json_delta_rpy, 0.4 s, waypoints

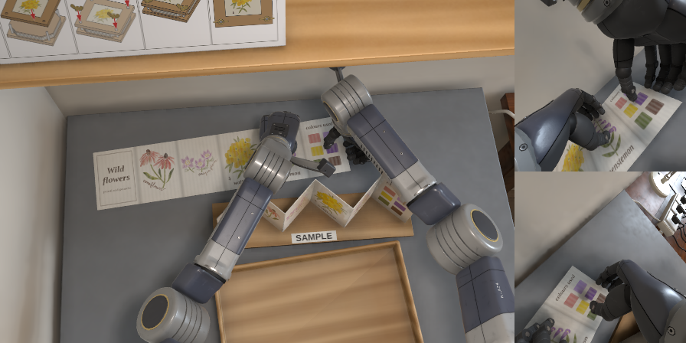R 641 -136 31, 1 41 -91, -3 -91 -41, 35, tips 15 24 124, 21 73 126, 4 75 127, -12 71 122, -28 73 109. L 671 -38 19, 10 -10 -99, -92 36 -13, 33, tips 13 -22 124, 21 -70 126, 4 -70 125, -12 -70 122, -28 -73 109. Base. Camera 180 133 1229, 34 -7 -94, -20 -98 0

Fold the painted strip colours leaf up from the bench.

{"right": {"position": {"x": 1.4, "y": 18.0, "z": 33.0}, "rotation": {"roll": 1.1, "pitch": -0.1, "yaw": 0.5}, "grip": 0.26, "index": {"index_x": 0.0, "index_y": -4.2, "index_z": -1.1}, "middle": {"middle_x": -0.1, "middle_y": -16.5, "middle_z": -4.7}, "little": {"little_x": 0.1, "little_y": -0.1, "little_z": 0.0}}, "left": {"position": {"x": -2.0, "y": 0.0, "z": -10.9}, "rotation": {"roll": 0.1, "pitch": 0.0, "yaw": 0.0}, "grip": 0.36, "thumb": {"thumb_x": 3.8, "thumb_y": 2.5, "thumb_z": 1.0}, "index": {"index_x": 0.0, "index_y": -0.2, "index_z": 0.0}, "middle": {"middle_x": 0.0, "middle_y": -0.2, "middle_z": -0.7}, "ring": {"ring_x": 0.0, "ring_y": 0.1, "ring_z": 0.0}, "little": {"little_x": 0.1, "little_y": 0.2, "little_z": 0.0}}}
